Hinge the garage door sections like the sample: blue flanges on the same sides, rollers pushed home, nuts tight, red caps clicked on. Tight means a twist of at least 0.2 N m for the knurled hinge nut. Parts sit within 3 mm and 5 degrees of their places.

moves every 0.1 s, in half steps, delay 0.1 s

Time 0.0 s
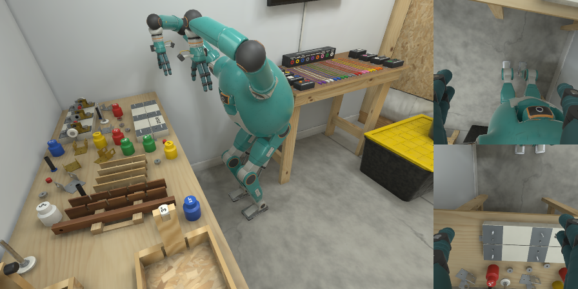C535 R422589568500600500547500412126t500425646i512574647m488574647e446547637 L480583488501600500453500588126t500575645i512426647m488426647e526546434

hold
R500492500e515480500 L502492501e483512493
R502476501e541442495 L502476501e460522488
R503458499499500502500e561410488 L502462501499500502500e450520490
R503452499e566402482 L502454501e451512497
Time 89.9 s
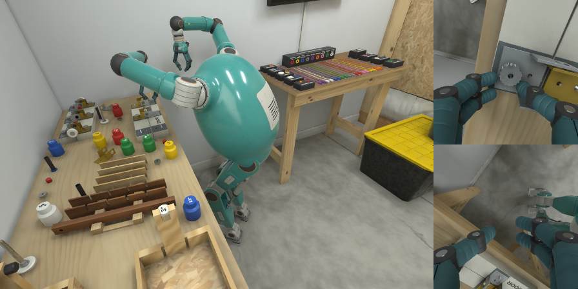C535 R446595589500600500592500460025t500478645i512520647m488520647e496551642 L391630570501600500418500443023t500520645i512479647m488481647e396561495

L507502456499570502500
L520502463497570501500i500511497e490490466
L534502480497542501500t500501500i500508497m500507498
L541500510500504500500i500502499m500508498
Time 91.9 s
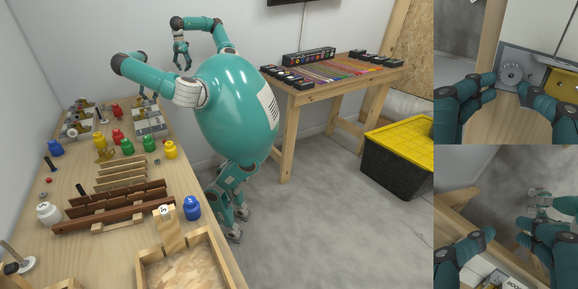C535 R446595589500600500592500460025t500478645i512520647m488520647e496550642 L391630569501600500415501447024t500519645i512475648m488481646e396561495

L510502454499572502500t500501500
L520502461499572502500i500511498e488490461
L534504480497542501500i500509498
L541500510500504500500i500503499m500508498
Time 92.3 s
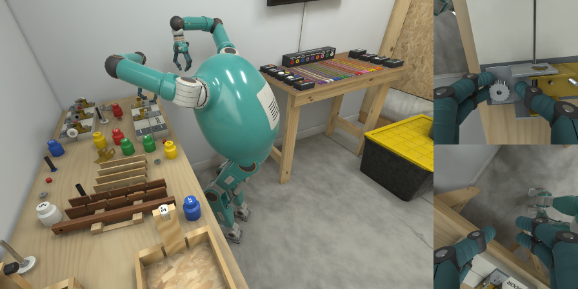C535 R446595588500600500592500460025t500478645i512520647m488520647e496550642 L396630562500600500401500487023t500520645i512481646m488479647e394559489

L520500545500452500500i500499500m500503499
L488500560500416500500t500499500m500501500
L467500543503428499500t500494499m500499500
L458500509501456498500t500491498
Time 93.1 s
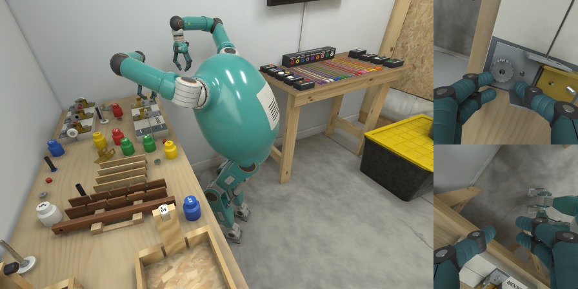C535 R446595588500600500592500460025t500478645i512520647m488520647e496550642 L391630570500600499421500439023t500519645i512478647m488481646e397560497

L500502496500504500500i500504499
L501500481500530500500i500504499
L504500465500560500500i500505499
L512502455500574500500i500509498
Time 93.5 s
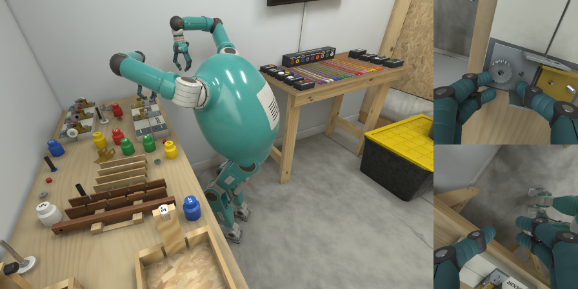C535 R446595589500600500592500460025t500478645i512520647m488520647e496550642 L392630567501600500409501458027t500521646i512472648m488481646e395560493

L519502458500570500500i500514497
L533504479497542501500i500511497m500506499
L541502510497504501500i500501500m500508499
L522500546498452499500i500497501m500503500
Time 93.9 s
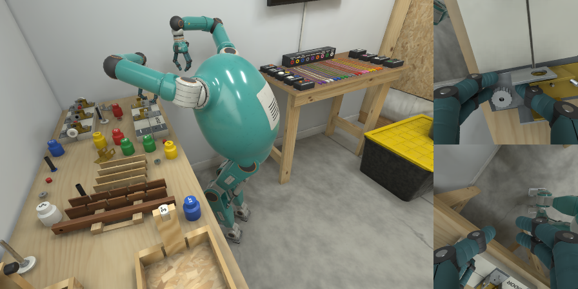C535 R445595588500600500592500460025t500478645i512520647m488520647e496550642 L397630562500600500401500488022t500521646i512485645m488479647e394560490

L490500561501416498500t500499499m500501500
L467500543503428499500t500494498
L459500505500462500500t500491497
L468500474500510500500t500494498i500499500
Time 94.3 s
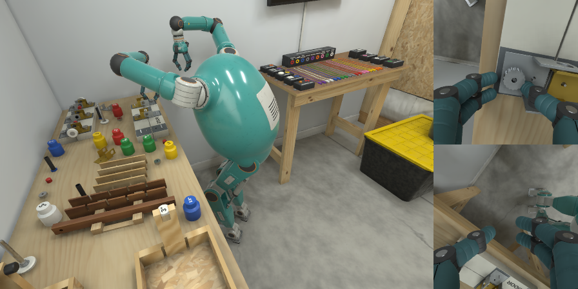C535 R446595589500600500592500460025t500478645i512520647m488520647e496550642 L393631571501600499417500444024t500522646i512481647m488481647e397561497

L491500459502552501500t500499500e484492461
L508502454500572500500
L519502460499570502500i500511498
L534504480497542501500i500508498
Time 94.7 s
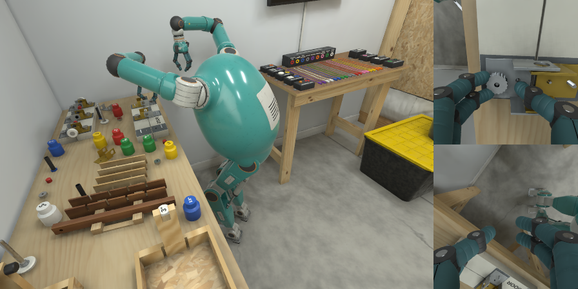C535 R446595589500600500592500460025t500478645i512520647m488520647e496550642 L394630563500600500402500482027t500520645i512479647m488474648e394560489

L541500510500504500500i500502499m500509498
L522500546500452500500m500503499
L490500561500416500500m500501500
L467500545501426498500i500499501
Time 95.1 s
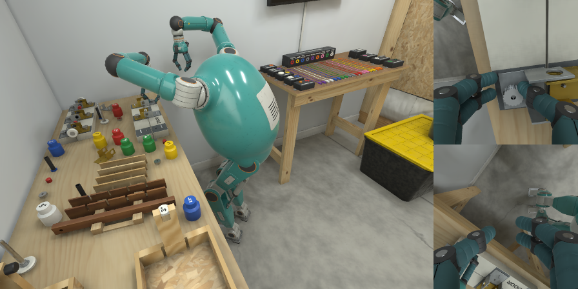C535 R446595588500600500592500460025t500478645i512520647m488520647e496550642 L397631567500600499407499464029t500527647i512481646m488481646e397559496

R501500503 L456500506501462498500t500491498
L468500472500512500500
L491498458502552501500t500499500
L510502454500572500500i500506498
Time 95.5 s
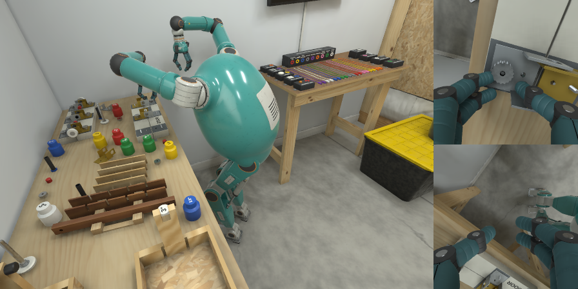C535 R446595589500600500592500460025t500478645i512520647m488520647e496550642 L391630568501600500412501452026t500519645i512472649m488481647e395560493

L518502462499570502500t500501500i500512497
L536504476496542500500i500511497
L542500509500504500500i500503499m500508498
L521502543500454500500i500499500m500503499
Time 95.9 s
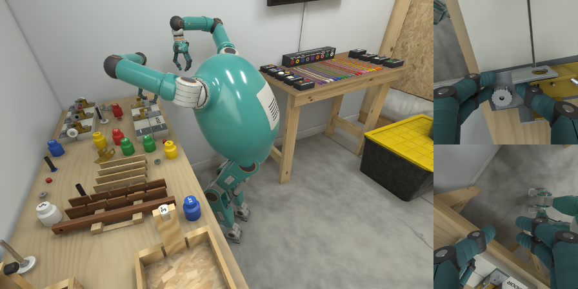C535 R446595588500600500592500460025t500478645i512520647m488520647e496550642 L397630562501600500401501487023t500520645i512482646m488479647e394560490

L488500560500416500500i500498501
L467500545501428498500
L458500507501462498500t500491498m500499500
L470500473500512500500e490494477
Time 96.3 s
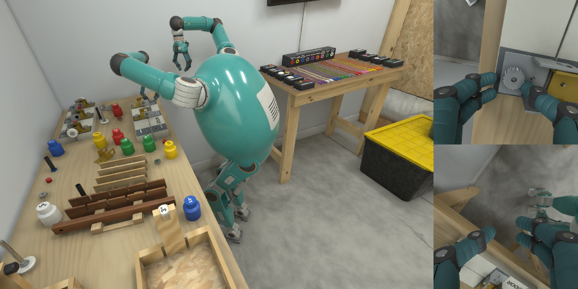C535 R446595589500600500592500460025t500478645i512520647m488520647e496550642 L393631571501600499417500444025t500523646i512481647m488481646e397561497

L491500459500552500500t500499500
L509502456499572502500
L515500463499562502500i500511497
L512502486497500501500i500510497m500506499
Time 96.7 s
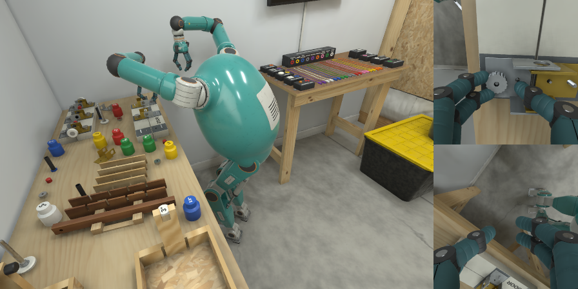C535 R446595589500600500592500460025t500478645i512520647m488520647e496551642 L393630565500600500403500476028t500520645i512477648m488474648e394560489

L507500520500434500500i500503499m500509498
L505504526500410500500i500499500m500509498
L501506513500418500500i500498501m500508498
L499502502500450500500m500503500
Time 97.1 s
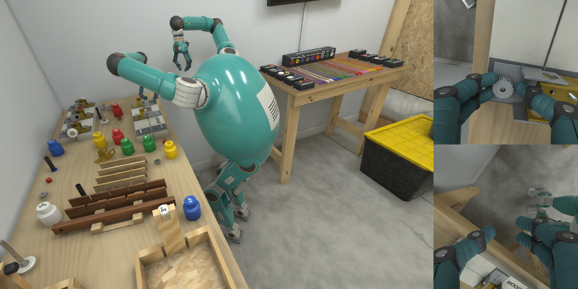C535 R446595589500600500592500460025t500478645i512520647m488520647e496551642 L395631566500600499421500438022t500520645i512482646m488481646e396558493

Lm500499500
hold
Lm500499500
Lt500496500i500504500
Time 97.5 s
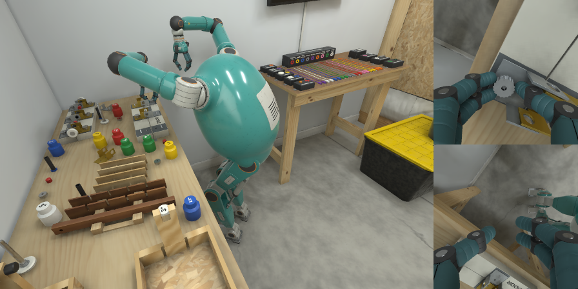C535 R446595589500600500592500460025t500478645i512520647m488520647e496551642 L394631566500600499431500428022t500520646i512481647m488481646e396558493

Lt500495500i500505500
Lt500495500i500505500
L502502501t500492497i500506498m500505499
Lt500476488i500519492m500519493
Lt500463476i500530484m500530486
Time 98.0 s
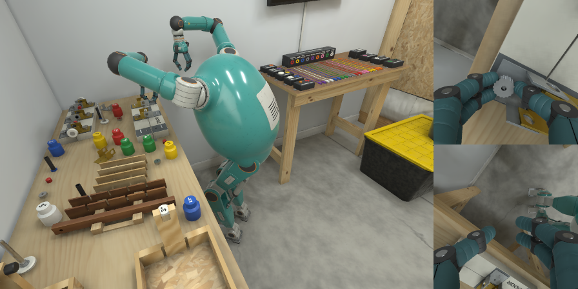C535 R446595588500600500592500460025t500478645i512520647m488520647e496551642 L394631566500600499431500428017t500517645i512484647m488483646e396558493

L502500501t500460471i500533481m500532483
Lt500460472i500534482
Lm500530484
Lt500461473i500534482
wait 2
L502498501500502500500
L502498501500514500500
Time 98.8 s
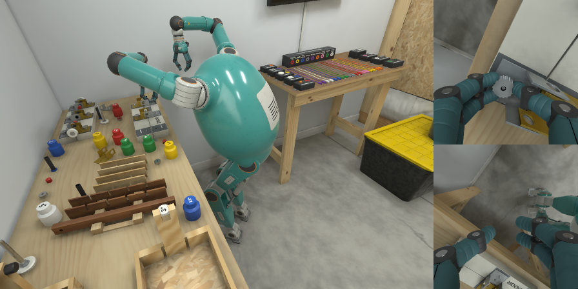C535 R446595589500600500592500460025t500478645i512520647m488520647e496551642 L394632566500600499431500428014t500515644i512484646m488485645e396558493

L502498501500528500500
L502500501500536500500
L502500501500536500500
L502498501500530500500
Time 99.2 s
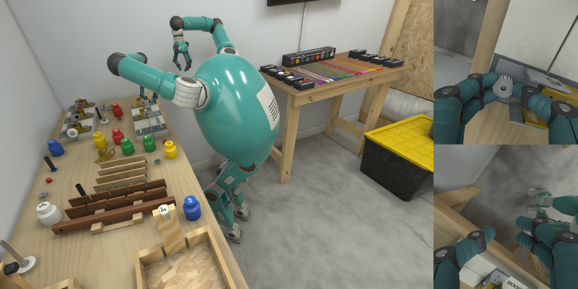C535 R446595589500600500592500460025t500478645i512520647m488520647e496550642 L394632566501600500417500445013t500515644i512484646m488485645e396559493

L503498499500520500500
L503500499500516500500
L503500499499514502500
L503498499499514502500
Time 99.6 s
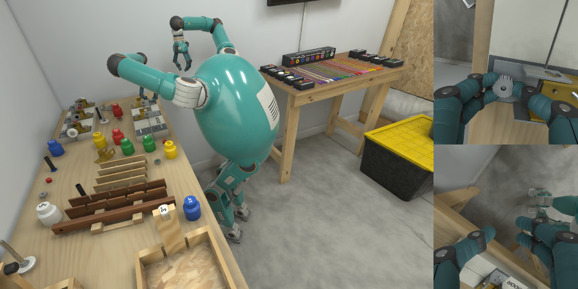C535 R446595589500600500592500460025t500478645i512520647m488520647e496551642 L394632567500600500411500455013t500515644i512484646m488485645e395560493

L503498499500516500500
L503500499500516500500
L503498499500514500500
L503498499500514500500
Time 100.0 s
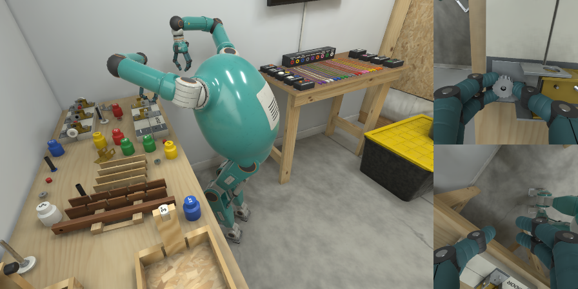C535 R446595589500600500592500460025t500478645i512520647m488520647e496551642 L394632567500600500407500463013t500515644i512484646m488485645e395560493

L503500499500514500500
L503498499500514500500
L503498499498514499500
L503498499497524501500
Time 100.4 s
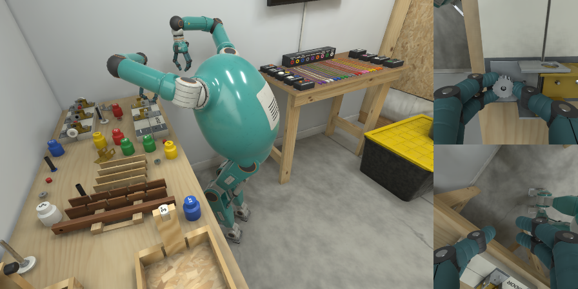C535 R446595589500600500592500460025t500478645i512520647m488520647e496551642 L394632567501600500404501472013t500515644i512484646m488485645e395561493

L503498499499532502500
L503498499500528500500
L503498499500518500500
L503500499500514500500i500535481m500529485
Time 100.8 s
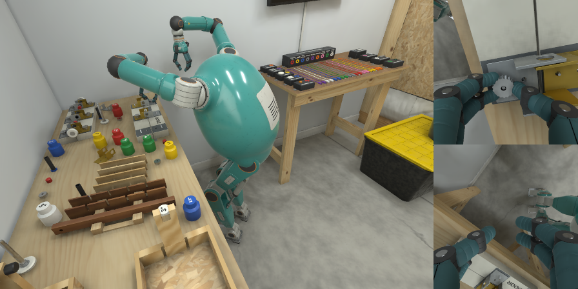C535 R446595589500600500592500460025t500478645i512520647m488520647e496551642 L394632567501600499401501489013t500515644i512484646m488485645e395562493

L503498499500514500500
L503498499500514500500
L503500499499514502500
L503498499499510502500
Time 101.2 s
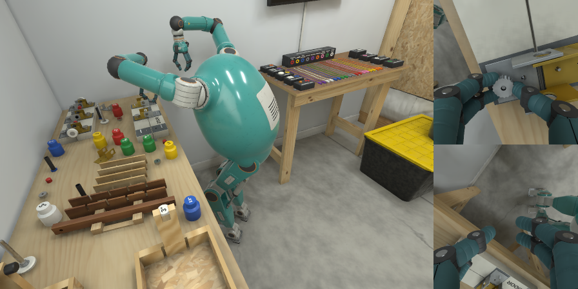C535 R446595589500600500592500460025t500478645i512520647m488520647e496550642 L394632567501600500400500497013t500515644i512484646m488485645e395562493

hold
hold
L503498499500494500500t500478489i500519492m500516494
L503498499500484500500t500501500i500501500m500501500
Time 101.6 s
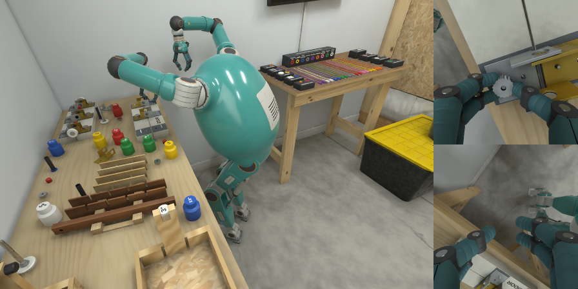C535 R446595589500600500592500460025t500478645i512520647m488520647e496551642 L394632567500600499400500499014t500515644i512484646m488485645e395562493

L503498499500482500500t500501500i500499500m500499500
L501498498500476500500t500502500i500497500m500498500
L500496500500450500500t500501500i500497500m500497500
L501496498500422500500e506480500
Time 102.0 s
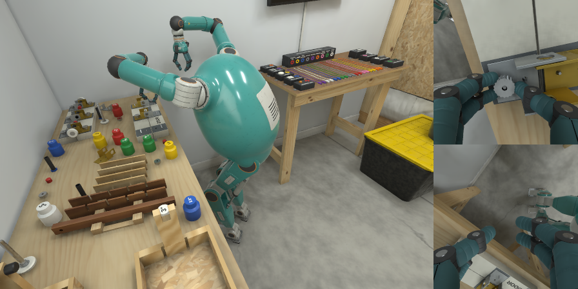C535 R446595589500600500592500460025t500478645i512520647m488520647e496551642 L394631567500600499403500474021t500519645i512481647m488482646e395561493

L501500498502412501500t500500499i500498500m500499499
L501504498502420501500i500499500
L501504498500452500500
L500500500500482500500
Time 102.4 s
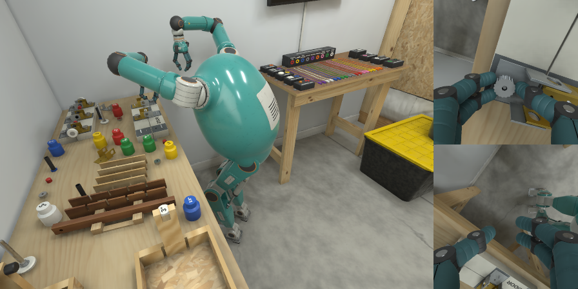C535 R446595589500600500592500460025t500478645i512520647m488520647e496550642 L395631566500600500430500429022t500520644i512480647m488481645e396558493

Lm500501500
hold
Lt500498501i500504500m500501501
Li500505500m500502501
Lt500502501
